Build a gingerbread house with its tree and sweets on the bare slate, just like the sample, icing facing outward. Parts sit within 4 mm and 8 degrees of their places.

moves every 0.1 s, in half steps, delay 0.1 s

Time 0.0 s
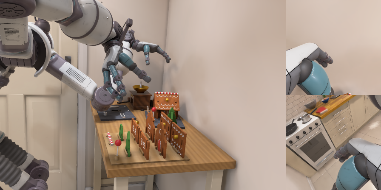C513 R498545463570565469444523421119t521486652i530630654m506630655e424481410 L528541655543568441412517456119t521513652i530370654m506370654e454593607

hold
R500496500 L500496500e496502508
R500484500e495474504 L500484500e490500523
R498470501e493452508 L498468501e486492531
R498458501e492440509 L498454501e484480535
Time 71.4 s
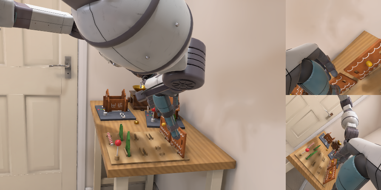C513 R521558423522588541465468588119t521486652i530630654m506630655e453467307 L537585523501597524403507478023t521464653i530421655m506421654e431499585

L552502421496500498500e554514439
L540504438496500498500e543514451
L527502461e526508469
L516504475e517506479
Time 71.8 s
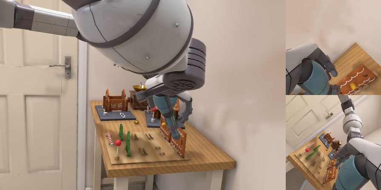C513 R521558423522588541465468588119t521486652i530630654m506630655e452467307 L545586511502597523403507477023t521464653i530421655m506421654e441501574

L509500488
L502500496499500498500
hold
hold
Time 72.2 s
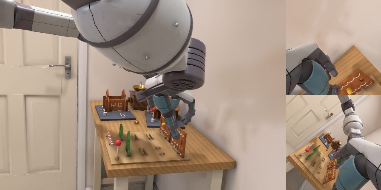C513 R520558423522588541465468588119t521486652i530630654m506630655e452467307 L546586510503597522403508477023t521464653i530421655m506421654e442502572

L500502500
L499504498
L498510497
L496514498
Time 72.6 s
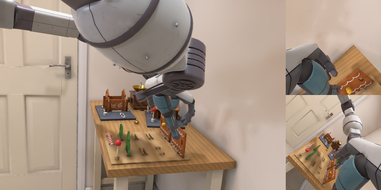C513 R521558423522588541465468588119t521486652i530630654m506630655e452467307 L545587509503597522403508477023t521464653i530421655m506421654e442503572

L497520500500502497500
L499524498
L499526498500500500500
L500524500
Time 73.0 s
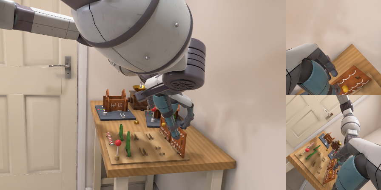C513 R520558423522588541465468588119t521486652i530630654m506630655e452467307 L545592509504597522403509478023t521464653i530421655m506421654e442506572

L500518500e502502496
L500510500
L500502500
hold
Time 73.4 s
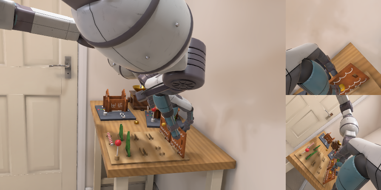C513 R520558423522588541465468588119t521486652i530630654m506630655e452467307 L545595509504597522403509478023t521464653i530421655m506421654e442506571

hold
Lt500498500i500503500m500502500
Lt500494500i500506500m500505500
hold
Lt500495500i500506500m500505500
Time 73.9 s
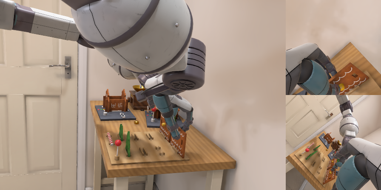C513 R521558423522588541465468588119t521486652i530630654m506630655e452467307 L545594509504597522403509478013t521459653i530426655m506426655e442506571

Lt500495500i500506500m500505500
Lt500496500i500506500m500505500
Lt500495500i500507500m500505500
Lt500500499i500501500m500505500
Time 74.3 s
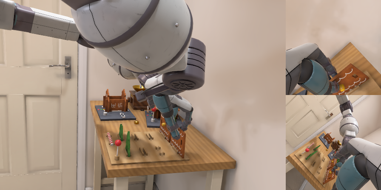C513 R521558423522588541465468588119t521486652i530630654m506630655e452467307 L545594509504597522403509478005t521456654i530431656m506430655e442506571

Lt500496498i500503498m500501499
Lt501492498i500505498
Lt501488497i499507497m500501498
hold
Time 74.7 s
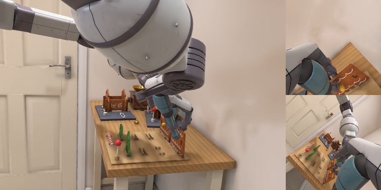C513 R521558423522588541465468588119t521486652i530630654m506630655e452467307 L545595509504597522403509478004t521455653i530431655m506430654e442506571

Li499508497m500503499
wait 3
L500494500
L500486500
L500472500
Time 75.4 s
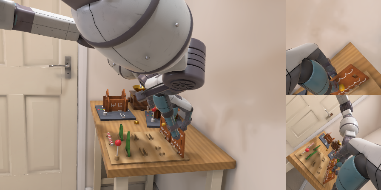C513 R521558423522588541465468588119t521486652i530630654m506630655e452467307 L545593509504597522403509478004t521455653i529432655m506431654e442506572

L498458501
L498440501e497466510
L499426498e497456510
L500412497e497452510
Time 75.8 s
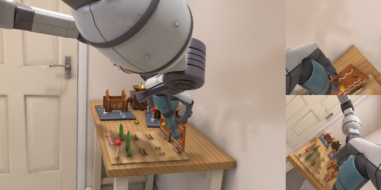C513 R521558423522588541465468588119t521486652i530630654m506630655e452467307 L545581509504597522403509478004t521455653i529432655m506431655e441499574

L500408500e496452511
L496412508501502502500e491452515
L491418517502504503500e485454520
L482434532502508506500e474460528
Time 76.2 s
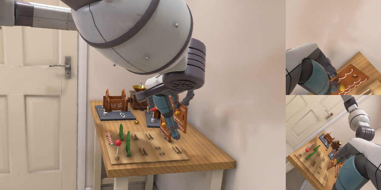C513 R521558423522588541465468588119t521486652i530630654m506630655e452467307 L544564510504597523403509479004t521455653i529432655m506431655e439489577

L473454549505514509500e461466541
L463476573507520512500e446474555
L455494589507526515500e434482562
L448500599508528517500e424486568
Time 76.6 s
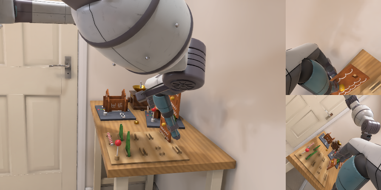C513 R520558423522588541465468588119t521486652i530630654m506630655e452467307 L536556525499596527400501494004t521455653i529432655m506431655e428483588

L445502605508528517500e420486563
L442510604509530518500e419492559
L446502603510530515500e421490552
L444510603509530518500e425496547
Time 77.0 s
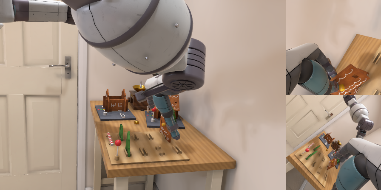C513 R521557424523588541465468588119t521486652i530630654m506630655e452467307 L525556545496594534401490514004t521455653i529432655m506431655e410481601

L443508606509528518500e424496542
L445504605509528518500e429496536
L445506605509530518500e431496532
L445508605509530518500e431498529
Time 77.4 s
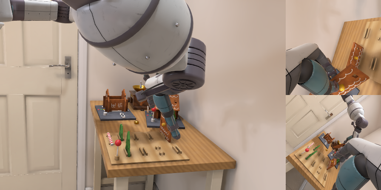C513 R521558423523588541465468588119t521486652i530630654m506630655e452467307 L513558568492590542409476534004t521455653i529432655m506431655e394481609

L445504605511530517500e433498525
L444508603511530517500e438500521
L442508604509528518500
L442508604509528518500
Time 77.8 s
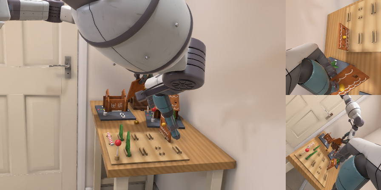C513 R520558423522588541465468588119t521486652i530630654m506630655e452467307 L500560591492586550422463551004t521455653i529432655m506431655e380481614

L444506603511530517500
L444508603511530517500e455502510
L442508604511530517500e461498508
L444506603511530517500
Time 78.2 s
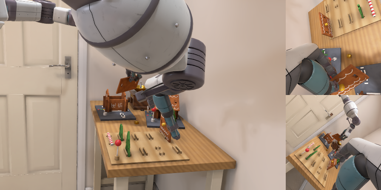C513 R521558423523588541465468588119t521486652i530630654m506630655e452467307 L486561617495581559443449565004t521455653i529432655m506431655e369482617

L442508604512528519500
L444508603512528519500
L446512599511528517500
L450520588510526515500e477502503
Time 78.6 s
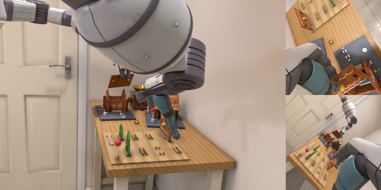C513 R521558423523588541465468588119t521486652i530630654m506630655e452467307 L475563637498576565463439570004t521455653i529432655m506431655e361485618

L459532573508520514500
L471546554506514511500
L482558535505510506500
L491560517
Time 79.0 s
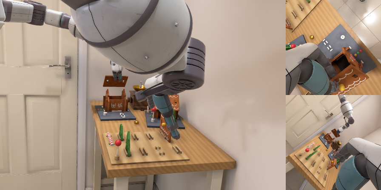C513 R520558423523588541465468588119t521486652i530630654m506630655e452467307 L467571651501573568478434572004t521455653i529432655m506431655e359487618

L497556505501502502500
L500540500
L502524499
L500510497
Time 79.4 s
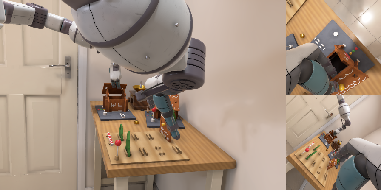C513 R521558423522588541465468588119t521486652i530630654m506630655e452467307 L466582653501573569480433571004t521455653i529432655m506431655e361489618

hold
L500500500
hold
hold
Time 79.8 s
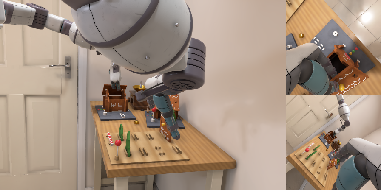C513 R521558423522588541465468588119t521486652i530630654m506630655e452467307 L466583653502573569480433571004t521455653i529432655m506431655e361489618

hold
L500500497502500499500
L500500497503498498500
L501502494506496498500
L501504494508496497500
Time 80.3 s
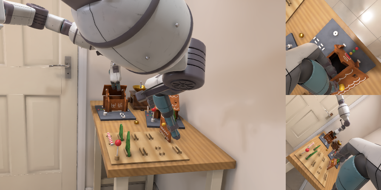C513 R521558423522588541465468588119t521486652i530630654m506630655e452467307 L466583653502571570478432570004t521455653i529432655m506431655e360489618

L501506494506498495500
L500504497505498496500e500494500
hold
L500498497
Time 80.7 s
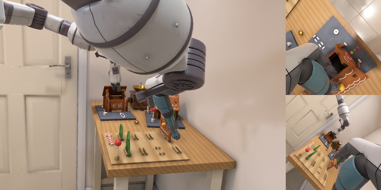C513 R521558423523588541465468588119t521486652i530630654m506630655e452466307 L466583652502568573475429566004t521455653i529432655m506431655e360488618

hold
hold
L500500500
L499502498
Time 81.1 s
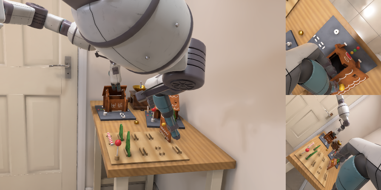C513 R521558423522588541465468588119t521486652i530630654m506630655e453467307 L466584652502568573475430567004t521455653i529432655m506431655e360489618

L501504494i500507498m500504498
L501506492499498498500
L501508492
L502508493500502503500
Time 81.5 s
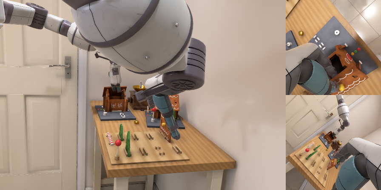C513 R521558423522588541465468588119t521486652i530630654m506630655e453467307 L466585650502569573475430567003t521455653i530432655m505431654e360489618

L502508493500504503500
L504508492498504504500
L502506493498504504500
hold
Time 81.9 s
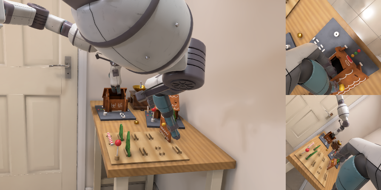C513 R521558423522588541465468588119t521486652i530630654m506630655e453467307 L467587649502570572479430568003t521455653i530432655m505431654e362489618

L499502498
hold
hold
hold
hold
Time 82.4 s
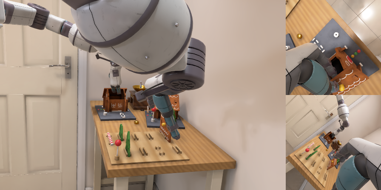C513 R521558423522588541465468588119t521486652i530630654m506630655e453467307 L467587648502570572479430568003t521456653i530433655m505431654e362489618

L501498502
L500496503
L498492507
L496488511
L497486512
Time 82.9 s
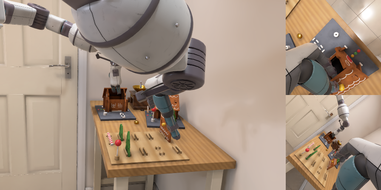C513 R521558423522588541465468588119t521486652i530630654m506630655e453467307 L467586649502570572479430568003t521455653i530432655m505431654e361489618

L497486512
L497490510
L499494506
hold
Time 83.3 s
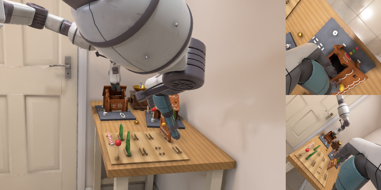C513 R521558423522588541465468588119t521486652i530630654m506630655e453467307 L466584652502570572479430568003t521455653i530432655m505431654e360489618

hold
hold
L500500500501500502500
L502500499503498500500
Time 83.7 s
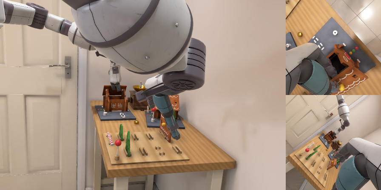C513 R521558423522588541465468588119t521486652i530630654m506630655e453467307 L466583652501569572479430568003t521455653i530432655m505431654e361489618

hold
L502502496503496500500
hold
L502502499501498502500
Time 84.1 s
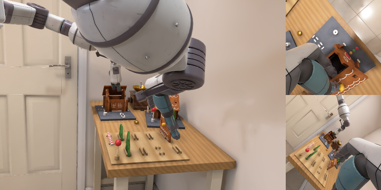C513 R521558423522588541465468588119t521486652i530630654m506630655e452467307 L466584651500568573477429566003t521455653i530432655m505431654e361489618

hold
hold
L499500498
Li500506498m501502499
hold
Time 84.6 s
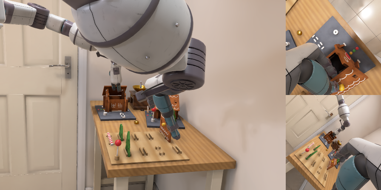C513 R521558423522588541465468588119t521486652i530630654m506630655e453467307 L466584651499568573478428566003t521455653i530432655m506431654e362489618

hold
L500502497500498497500
L501504494
L501506492500498497500
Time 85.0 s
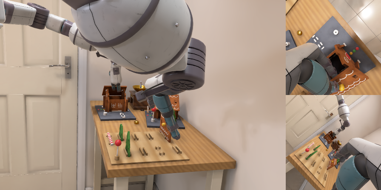C513 R521558423522588541465468588119t521486652i530630654m506630655e453467307 L466584651499568573476429566004t521455653i530432655m506431654e361489618

L503506490500500500500
L501506492500502503500
L502508493500504503500
L502508493498504504500
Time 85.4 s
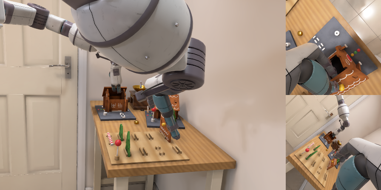C513 R521558423522588541465468588119t521486652i530630654m506630655e453467307 L467586649499568573477429566004t521455653i530432655m506431654e362489618

L501506494498504504500
L502502496
L500502497
hold
